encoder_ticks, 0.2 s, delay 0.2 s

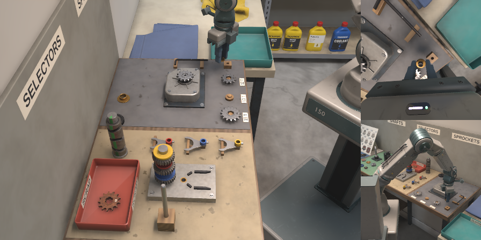R joints 98 39 33 111 -32 40 -141, 204 -457 61, 1 -1 -100, -100 -9 0, 25. Torso joints 563. Base. Camera 994 284 809, -45 -56 -70, -77 64 -2
3167,2488,2425,3305,1685,2501,441,25,563,0,0,2048

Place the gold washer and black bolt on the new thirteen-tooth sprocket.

3059,2508,2480,3197,1689,2609,405,0,563,0,0,2048
